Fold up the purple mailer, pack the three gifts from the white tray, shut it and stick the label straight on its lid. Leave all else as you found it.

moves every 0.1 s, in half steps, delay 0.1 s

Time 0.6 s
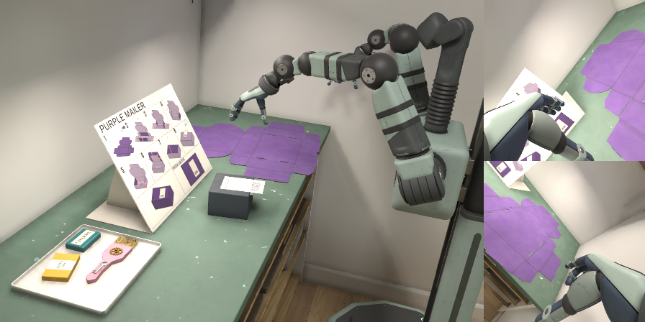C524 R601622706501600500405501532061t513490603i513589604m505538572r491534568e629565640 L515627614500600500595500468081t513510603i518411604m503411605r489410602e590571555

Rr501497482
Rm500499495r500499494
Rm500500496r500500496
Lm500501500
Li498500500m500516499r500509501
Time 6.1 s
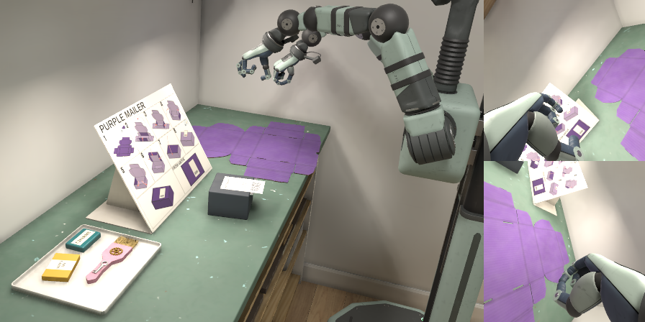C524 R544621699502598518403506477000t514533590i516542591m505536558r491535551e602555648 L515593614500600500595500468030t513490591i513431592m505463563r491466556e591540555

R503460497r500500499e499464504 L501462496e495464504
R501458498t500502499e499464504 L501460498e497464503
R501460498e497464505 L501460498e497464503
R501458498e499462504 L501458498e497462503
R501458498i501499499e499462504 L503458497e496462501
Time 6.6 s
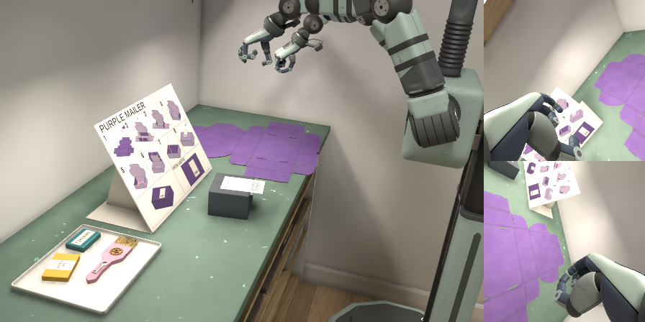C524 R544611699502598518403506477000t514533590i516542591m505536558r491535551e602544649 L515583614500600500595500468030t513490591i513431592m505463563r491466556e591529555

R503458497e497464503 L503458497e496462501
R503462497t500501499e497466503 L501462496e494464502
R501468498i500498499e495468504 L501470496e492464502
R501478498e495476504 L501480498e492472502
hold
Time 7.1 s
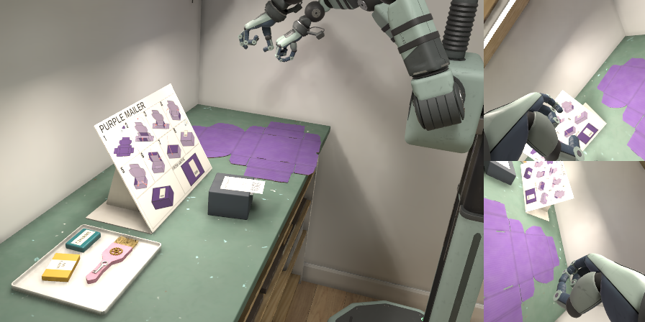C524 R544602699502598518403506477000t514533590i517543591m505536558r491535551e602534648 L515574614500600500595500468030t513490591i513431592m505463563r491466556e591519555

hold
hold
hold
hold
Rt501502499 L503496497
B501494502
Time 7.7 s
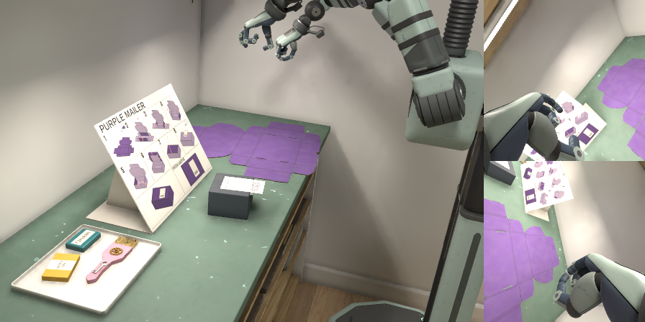C524 R544602699502598518403506477000t514533590i517542591m505536558r491535551e602534648 L515574614500600500595500468030t513490591i513431592m505463563r491466556e591519555

B504482507
B507469512
B509459515
B510451517
R504500505 B511450518
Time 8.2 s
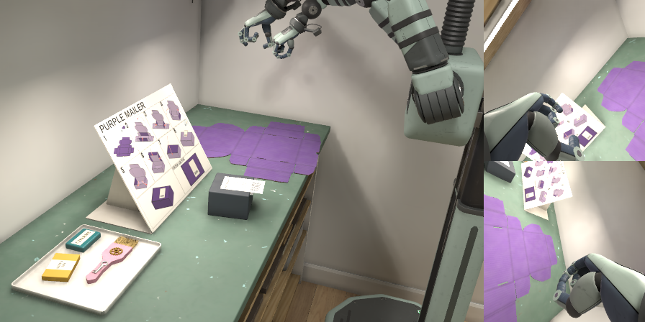C524 R541602709502598518404506473000t515533590i517543591m505536558r491535551e600534664 L515574623500600500596500472030t513490591i513431592m505463563r491466556e594519570

B510454517
B508464514
B505476509
B503489504
hold
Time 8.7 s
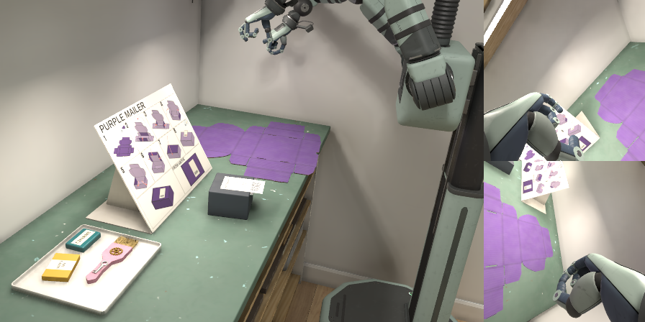C524 R537602724501598517405506468000t515533590i517543591m505536558r491535551e598534678 L515574637500600500597500477030t513490591i513431592m505463563r491466556e596518584

hold
hold
hold
hold
hold
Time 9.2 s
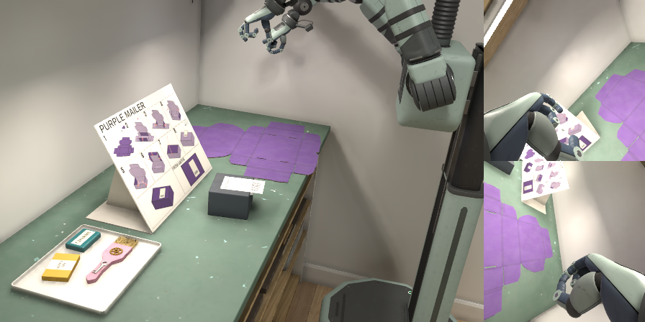C524 R537602724501598518405506468000t515533590i517543591m505536558r491535551e598534679 L515574637500600500597500477030t513490591i513431592m505463563r491466556e596519585

hold
hold
hold
R496536476498488501500 L508540485508510508500
R490574457496476501500 L516582477518518514500
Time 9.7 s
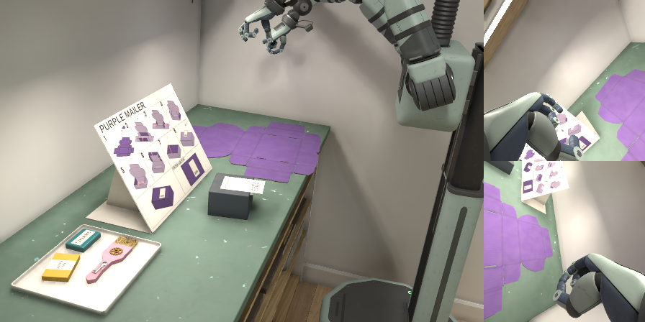C524 R536605722500599517406506465000t515533590i517543591m505536558r491535551e597535679 L515577636497600502596503474030t513490591i513431592m505463563r491466556e595518581

R487586444494472500500 L524596473523522514500
R487580437494470500500 L529596476521522515500
R489578439496470499500e478538510 L535594484519520516500
R490578441496470499500e478540512 L541590491516518514500
R491576438494468500500i500498499 L546588495514518515500
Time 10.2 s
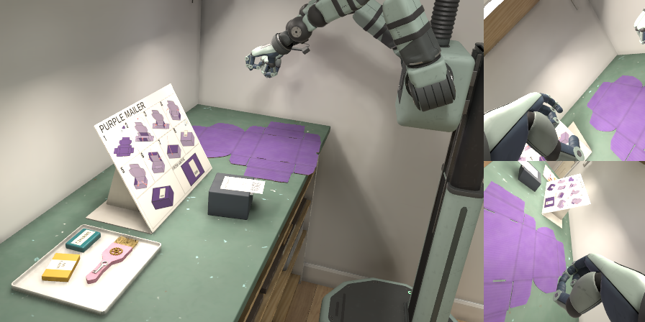C524 R532628706497599511420504440000t515533590i517543591m505536558r491535551e590546680 L523604631486597522588522458030t513490591i513431592m505463563r491466556e587520566

R491576436493466498500 L549588499512516513500
R488576435495466497500 L551586503511516511500
R488578435495468497500 L554584506510514512500
R491576436495468495500 L558580509507512511500
R493576438495466495500 L562578514505512509500
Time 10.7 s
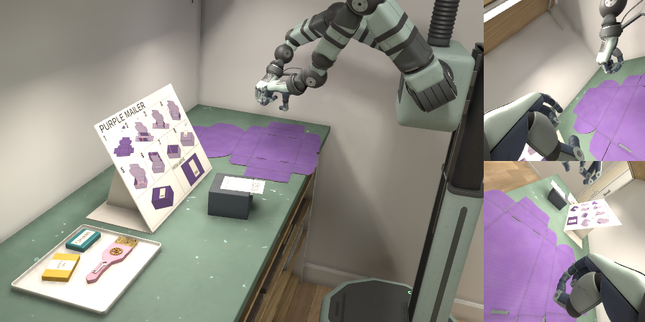C524 R529648689497600505440503420000t515533590i516542591m505536558r491535551e584562681 L535626633480593532579535449030t513490591i513431592m505463563r491466556e573533567

R494578439493466496500 L565576517503512510500
R493574444495468495500 L565574519500510508500
R497546466498480499500 L568572523498510507500
L570568526495510505500
L572564528492508502500e477578546
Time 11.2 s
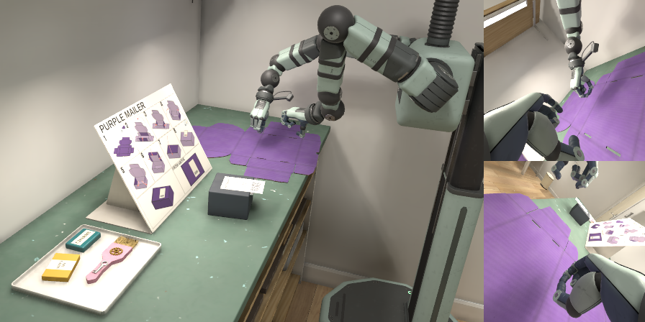C524 R527665676500600500462500407000t515533590i516542591m505536558r491535551e582578684 L554649639476591534570540441030t513490591i513431592m505463563r491466556e562553579

R506496498 L573560532489506499500e471594508
L560546529487504497500e463624450
L541532522485502498500e471652423
L530526517484502496500e493660436
L524518512487500497500e509634466
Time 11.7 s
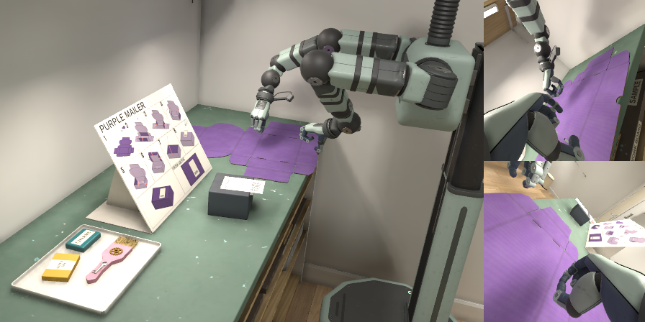C524 R527665676500600500462500407000t515533590i516542591m505536558r491535551e582578684 L569661646480595523568530434030t513490591i513431592m505463563r491466556e555589569

L514506505492500500500e511566489
hold
hold
hold
L502498499
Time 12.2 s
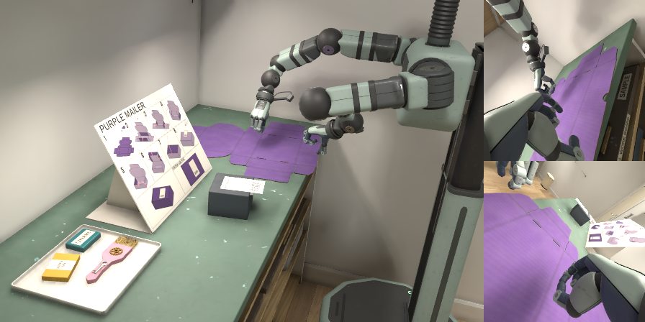C524 R528665676500600500462500407000t515533590i516542591m505536558r491535551e582578684 L571663646480596519568528433030t513490591i513431592m505463563r491466556e557598568

hold
R503498497
hold
hold
R508518492 L510516497500498500500
R515538486499498498500 L517534495
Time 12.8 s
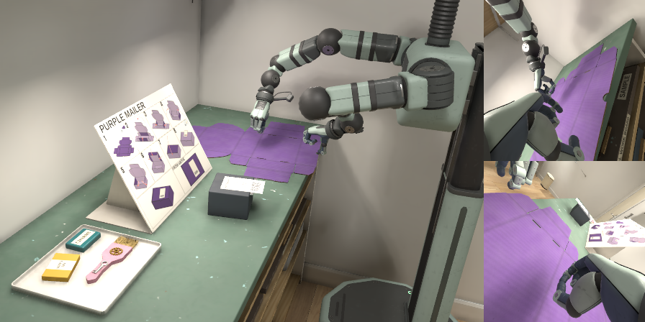C524 R528666676500600500462500408000t515533590i516542591m505536558r491535551e582579683 L571664646480596519569528433030t513490591i513431592m505463563r491466556e557598569

R516546483 L517540495500498500500
R513542486 L515540496
R509532489 L512540497
R505524495 L504534499
R501520498 L496520499
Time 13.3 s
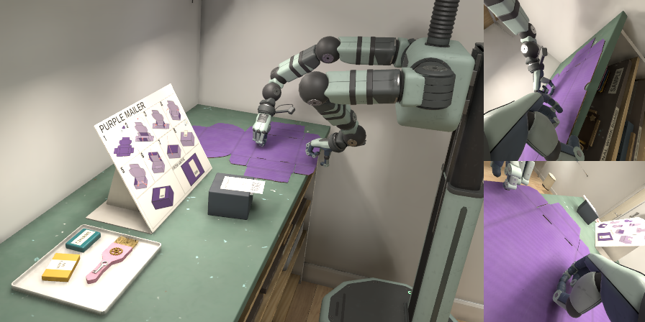C524 R530676673500600500463500407000t515533590i516542590m505536558r491535551e582586683 L574675646480596519569528434030t513490591i513431592m505463563r491466556e558590584

R504522501t501506498i501496498 L492508500499500498500
R504524501t502514493i502489493 L492504500
Rt503520487i503483487m500501498r500501499
Rt503521487m500500498r500501498
Rt503521488m500500497
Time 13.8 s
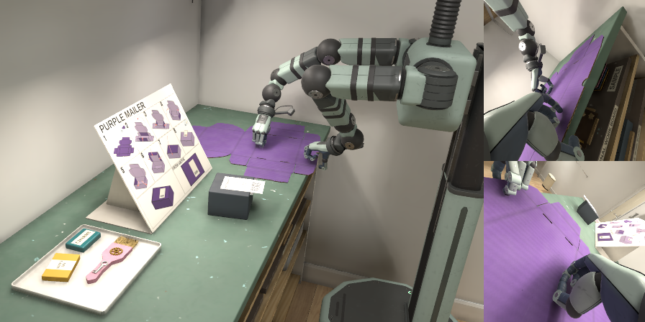C524 R530676672500600499463499407000t515533588i517541589m505537556r491535550e582587684 L573676646480596519569527434030t513490591i513431592m505463563r491466556e558588586

Rr500501498
hold
Rm500501499r500500498
Rr500500499 L498500501
Rm500501499
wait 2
L488498503
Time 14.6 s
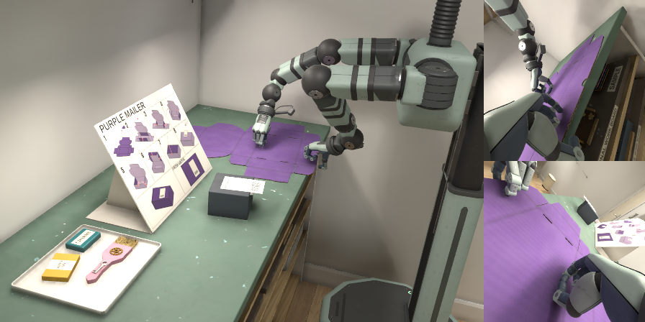C524 R530676672500600499463499407000t515534589i517541589m505538553r491536547e582587684 L573676646480596519569527433030t513490591i513431592m505463563r491466556e558588586

L479496506
Ri504482487 L483488505
L490480503
L492470500
L488462501e492504457
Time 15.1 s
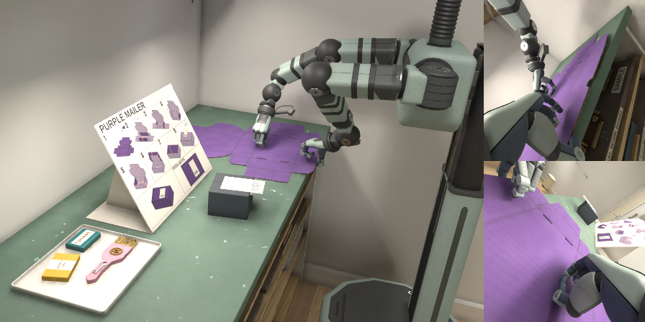C524 R530676672500600499463499407000t515533589i517541590m505538553r491536547e582587684 L570672647480596519569527433031t514491591i513431592m505463563r491466556e557586582

L484460502505500505500t498499499
L480462503509500510500
L475462507512500513500t497498499
L471464506514500515500t497497499
L464466506514498515500
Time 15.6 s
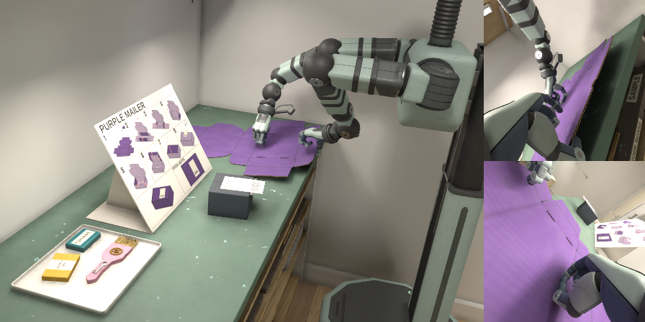C524 R530675672499600499463499407000t515533589i517541590m505538553r491536547e582587684 L565661648471591529566541437032t514492591i513431592m505463563r491466556e558574586

L458470505512498513500t497497498
L448478506510500512500t496496498
Rt504521487 L446486509507500509500
L445494511t496497499
L444500509500500500500
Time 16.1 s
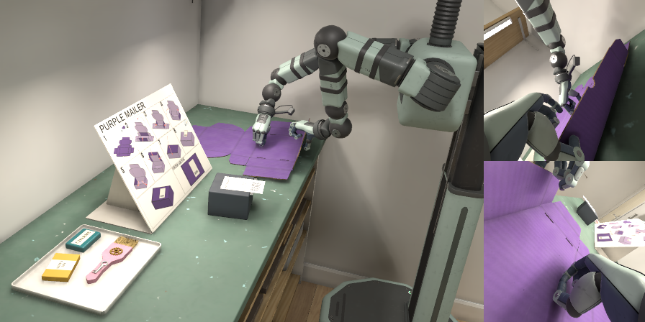C524 R530676672499600499463499407000t515534589i517541590m505538553r491536547e582587684 L553658650465587534563549440030t513490591i513431592m505463563r491466556e566562598

L448508508497504497500e510490512
L453514509497506497500e504502507
L459518509498508501500e497514503
L467518507e490522494
L480512503500504500500t498500499e492516494
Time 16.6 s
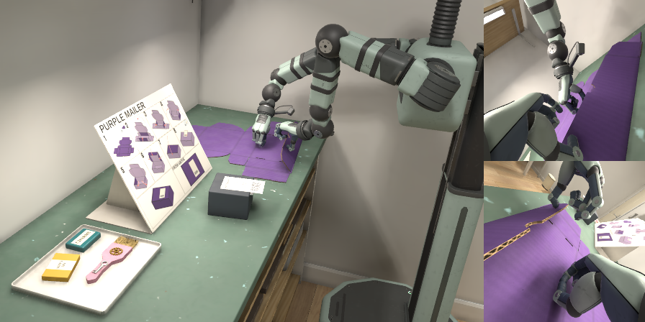C524 R530676672499600499463499407000t515534589i517541590m505538553r491536547e582587684 L543661653468588534561547436028t512488590i513431592m505463563r491466556e566564599

L492506500500502500500e498508499
Le501504504
Lt499501500
Lt499502500
hold
Lt499502500
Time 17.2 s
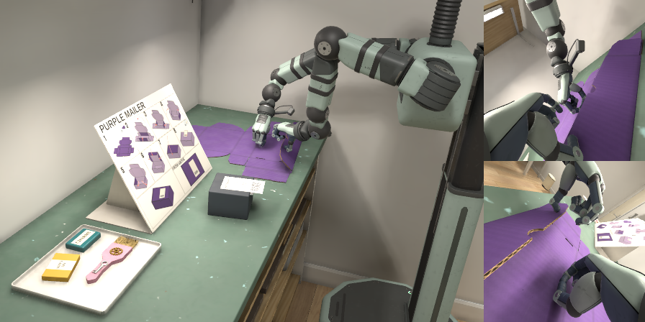C524 R530676672499600499463499407000t515534589i517541590m505538553r491536547e582587684 L543661653468588534561547436029t512489590i513431592m505463563r491466556e566564599

hold
hold
Lt499502500
hold
Lt500502500
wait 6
Lt499502500
hold
L499504498
L513494494500502500500e498496492
L531482491e495488483
L547480489e499488490
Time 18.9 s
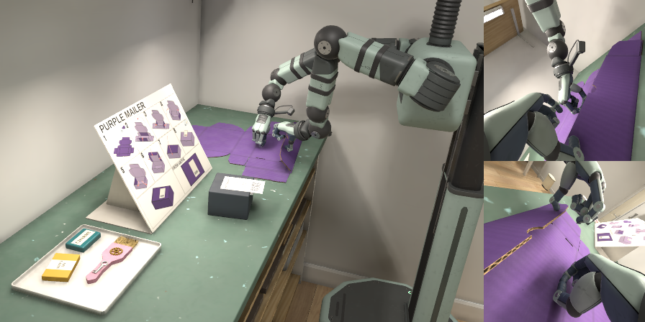C524 R530676672500600499463499407000t515534589i517541590m505538553r491536547e582587684 L546659652469588534560547435031t512491591i513431592m505463563r491466556e565562596

L553488488e503492503
L547498489e508502514
R509522502 L540504489e500506508
R517508502 L531496477494496493500t501499500e483504461
R526490503 L525486462490492488500e459504405
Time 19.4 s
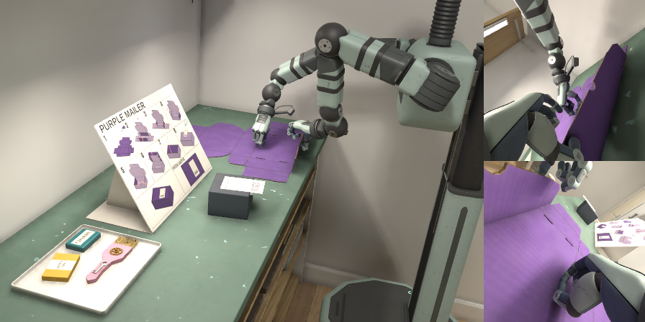C524 R530676672499600499463499407000t515534589i516541590m505538553r491536547e582586683 L557658648469589534561546435032t512491591i513431592m505463563r491466556e564562594

R532476502t504520486 L525480454488490487500e449534367
R534472495501496502500t504520485i505482484 L527484462488492487500t500499500e456572365
R542484495501494502500t504519486i504483485 L521490471488494487500e474588399
R546496495500494500500e500478494 L514496477486496487500e491550461
R548500499500494500500e500476500 L513496478486496487500e498524499
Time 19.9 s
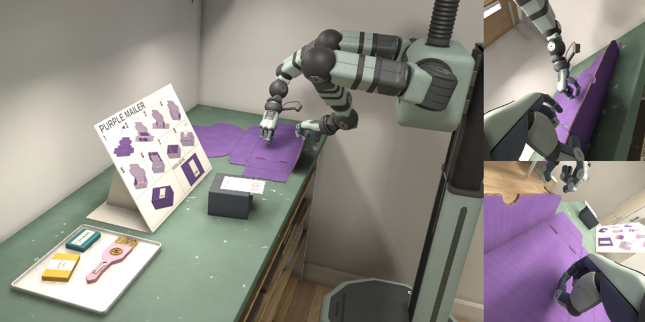C524 R539672672500600500465500406000t514535590i516541591m505538553r491536547e581576677 L563655638479595522571530436030t513490591i513431592m505463563r491466556e555576567

R560498500500490500500e504474501 L522496475483492484500e502498531
R578498495499486498500e504470501 L527496463478488479500e509464541
R577504493500486500500t503515489i504487489m500501498r500501499e503480503 L524500458477490475500e507446527
R564516493500488500500t502511492i503490492r500501498e503494510 L517516458477492475500
R538518494500492500500t501507495i502494495m500501498e502502514 L503534460482496480500
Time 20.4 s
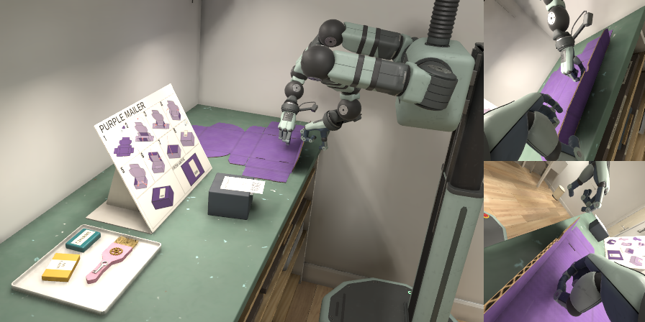C524 R558674672500600500477500403000t514534590i516541591m505539551r491537546e582569678 L569656628500600501580501440030t513490591i513431592m505463563r491466556e556570572

R512518497t501502498i501499498m500501498r500501498e499516511 L490548463488500485500
R502518499t500499499i501501500m500499500r500500501 L491536474491502490500
R500516500m500498503r500499502 L497514490
R504516501t501507496i501494497m500498505r500498504 L502502499i499500500
R504514501t502515491i502488492
